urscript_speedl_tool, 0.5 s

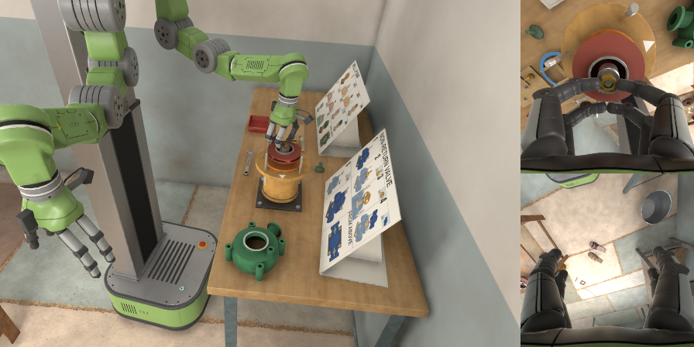R -328 532 419, 0 100 0, 92 0 -39, 126, tips 18 -74 147, 18 74 147, -18 74 147, -18 -74 147. L 95 621 946, -6 100 4, -57 0 -82, 17, tips 18 17 131, 18 -16 131, -18 -7 128, -18 7 128. Base. Camera 836, 3 62 78, 100 -5 0

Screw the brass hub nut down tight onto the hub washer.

speedl(in_tool([0.000, 0.000, 0.000, 0.00, 0.00, 0.00]), a=5) # right
rq_move(0) # right
set_thumb([0.000, 0.000, 0.000]) # right
set_index([0.000, 0.000, 0.000]) # right
set_middle([0.000, 0.000, 0.000]) # right
set_ring([0.000, 0.000, 0.000]) # right
speedl(in_tool([0.019, 0.031, -0.003, -0.15, -0.01, -2.17]), a=5) # left
rq_move(200) # left
set_thumb([0.002, 0.009, 0.000]) # left
set_index([0.000, -0.010, 0.001]) # left
set_middle([0.000, -0.021, 0.004]) # left
set_ring([0.000, 0.024, 0.006]) # left
set_base([0.000, 0.000, 0.000])
